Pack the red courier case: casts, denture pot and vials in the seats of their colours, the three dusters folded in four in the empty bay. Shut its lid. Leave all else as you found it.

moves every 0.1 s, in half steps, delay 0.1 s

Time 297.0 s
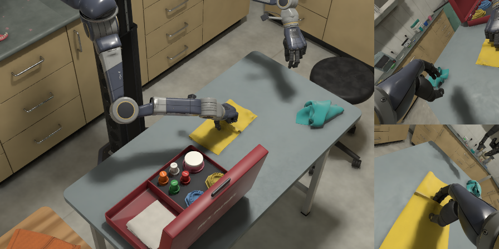C547 R538881602504600505564494576036t515521625i524572626m506572625r490540566l479539559e447819559 L603840649504599486476514596033t515478624i524429625m506429625r490460566l479461559e542809732

R500502503t500504500i500496500m500496500r499500500
R501502504t500506499i500498500m500498500
R501500507t501512497i499495499m500495498r500500498l500500498
R501500507t502520495i499490498m500491497r501500497
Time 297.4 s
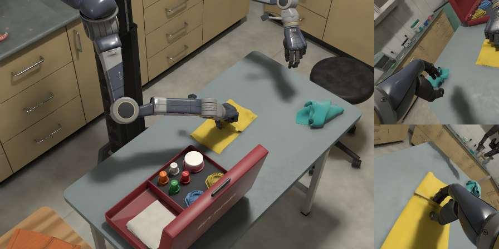C547 R538881602504600505564493576027t515527624i524568625m506569625r489540566l479539559e448819560 L603840649504599486476514596033t515478624i524429625m506429625r490460566l479461559e542809732

R502500506t502518494i499490497m500491497l501500497
R501498504t501512496i499493498m500493498r500500497
R501498504498500501500t500507498i500495499m500495499r500500497l501501498
R501498504r500500497l501501498
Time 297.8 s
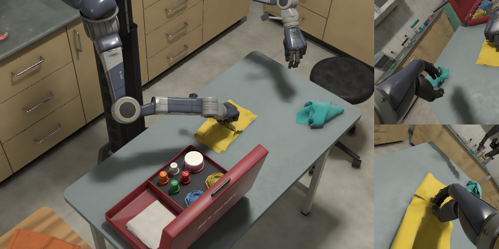C547 R539881604504600505564493576001t517544620i523560623m506559622r490540562l479539556e449819560 L603840649504599486476514596033t515478624i524429625m506429625r490460566l479461559e542809732

R501498504t500507498i499494499m499496499r500500497l500500498
R501498504t500508497i499493498m499495499l500500498
R500498503498500501500t501509497m500495499r500501497l500500498
Ri499492498m500495499l500501498
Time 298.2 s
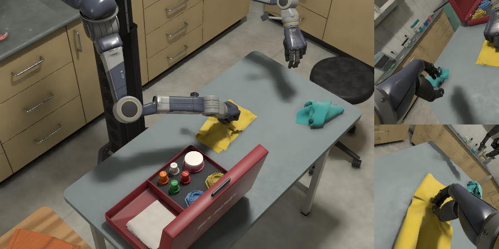C547 R540881605503600505564494576000t516544621i523559624m506557623r490540559l479540553e450819560 L603840649504599486476514596033t515478624i524429625m506429625r490460566l479461559e542809732

Rt501510496
Ri499491498m500495498r499501499l500501499
Rt500511496m500494498
Ri499491497r499501499l500501499
Rt500512496r500502499
Rt500513495i498491497m499494497
Ri498490497
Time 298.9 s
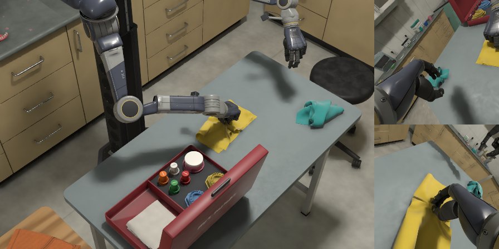C547 R540881605503600504564495577000t517544622i523558625m506556624r490543556l478542551e451818560 L603840649504599486476514596033t515478624i524429625m506429625r490460566l479461559e542809732

Rm500493497
hold
Rt500514494
Ri499489496
Rm499493497
Rt500514494
Rt500513494i498490496m499494497
Rt499507498i498494498m500497499r500499502l501498502
Rt498496501i499500499m500502500r500498507l501498506
R496500498t498491502i500502500m500505501r500498506l501498508
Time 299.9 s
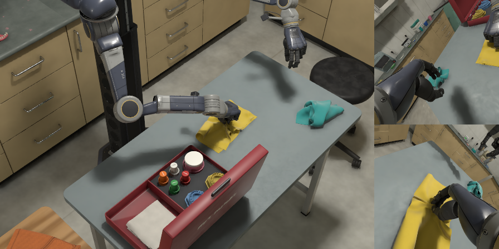C547 R540881605503600504564495577000t517543622i524557625m506555624r490543556l478541551e451818560 L603840649504599486476514596033t515478624i524429625m506429625r490460566l479461559e542809732

R495502497502500499500t498487502i500505500m500507501
R495500497r500500502
R495498494500500497500t499493501i500505501m500505501r500500502
R493500495500500497500t500494500i500503500r500500502
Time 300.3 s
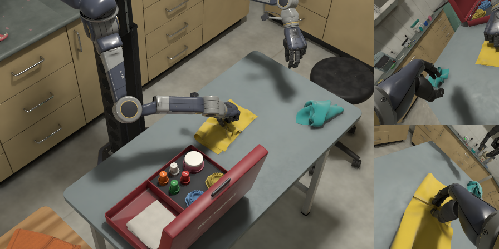C547 R539881604503600505564494576014t515533624i524561625m506561625r490541563l479539559e450819560 L603840649504599486476514596033t515478624i524429625m506429625r490460566l479461559e542809732

R495500497502500499500t500493500i500504500m500504500r500500502
R493500495t500493500m500503500
R495500494t500491500i500505500m500505500r500499501
R493500495t500492500
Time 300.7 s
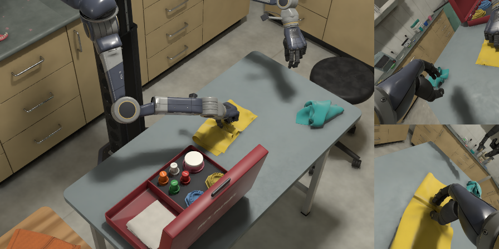C547 R539881603504600505564493576024t515527624i524566625m506566625r490541565l479539559e448819560 L603840649504599486476514596033t515478624i524429625m506429625r490460566l479461559e542809732

R492500494t500491501i500505500m500505500
R493500495t500493501
R495500497
hold
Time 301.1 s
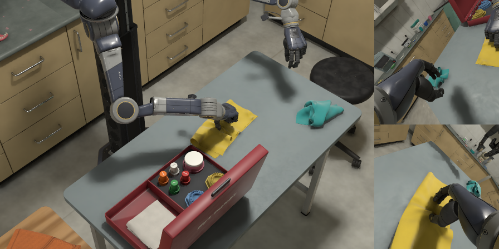C547 R538881602504600505564493576038t515519624i524571625m506572625r490540566l479539559e447819560 L603840649504599486476514596033t515478624i524429625m506429625r490460566l479461559e542809732

R496502498
Rt501499500
hold
R497498500t501500500
R497490500500500500500
R499482498498500501500t500501500
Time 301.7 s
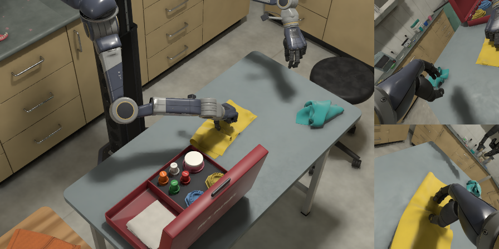C547 R538881602504600505564493577039t515519624i524572625m506572625r490540566l479539559e447819560 L603840649504599486476514596033t515478624i524429625m506429625r490460566l479461559e542809732

R500476497t500502500
R499478496498500501500t500496500i500507500m500507500e505486488
R497488484e504486489
R496494474498500501500t500495500i500506500m500506500
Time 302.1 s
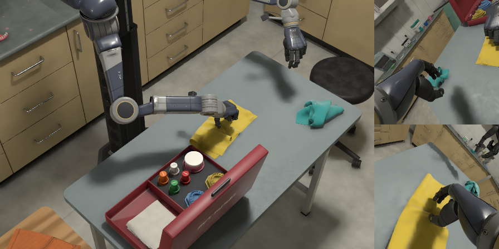C547 R538877601503600504564495577040t515519624i524574626m506574625r490540566l479539559e448817558 L603840649504599486476514596033t515478624i524429625m506429625r490460566l479461559e542809732

R497496466498500501500t500492500i500508500m500508500
R495498464497500503500t500495500i500505500m500505500
R495498467t500489500i500511500m500511500
R497500476498500501500
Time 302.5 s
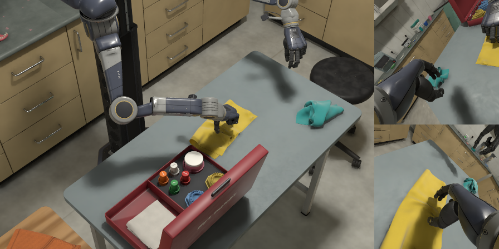C547 R537876594502600502564497577058t515511624i524584626m506584625r490540566l479539559e447815556 L603840649504599486476514596033t515478624i524429625m506429625r490460566l479461559e542809732

R498508486
R498516494
R496518498t500499500
R496514498
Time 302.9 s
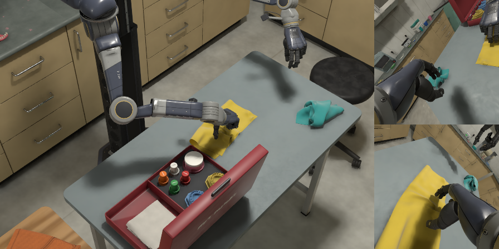C547 R537878591501600502564498577074t515502624i524592626m506592625r490540566l479539559e447816556 L603840649504599486476514596033t515478624i524429625m506429625r490460566l479461559e542809732

R497508500
hold
hold
hold
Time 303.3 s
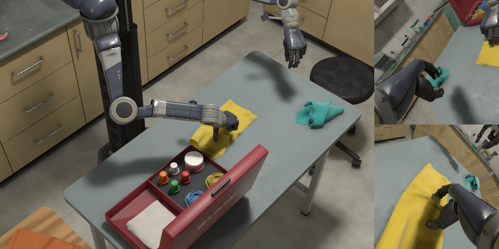C547 R537880590501600502564498577075t515502624i524592626m506592625r490540566l479539559e447816557 L603840649504599486476514596033t515478624i524429625m506429625r490460566l479461559e542809732

R497498500
hold
R497500500
R499504498
R497506500
R497504500t500497500i500503500m500503500
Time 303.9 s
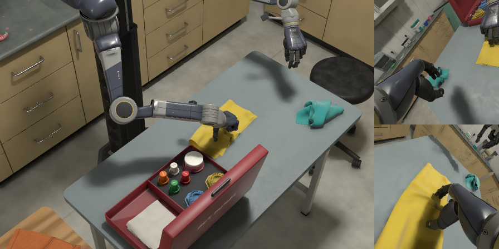C547 R537881590501600502564498577075t515502624i524592626m506592625r490540566l479539559e447817557 L603840649504599486476514596033t515478624i524429625m506429625r490460566l479461559e542809732

R496502498
R495500497t500496500i500504500m500504500
R493500495t500496500i500503500m500503500
R493500495t500494500i500504500m500504500
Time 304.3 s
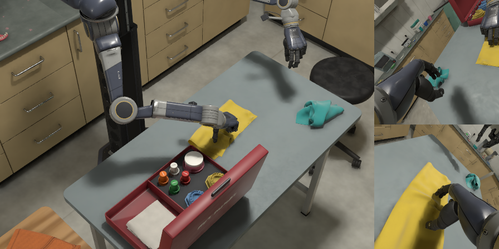C547 R537881590501600502564498577081t515499624i524595626m506595625r490540566l479539559e447817557 L603840649504599486476514596033t515478624i524429625m506429625r490460566l479461559e542809732

R493498495t500494500i500503500m500504500
R493500495t500494499i500504500m500504500
R493500495t500494499i500504500m500504500
R493498495t500494498i500504499m500505500
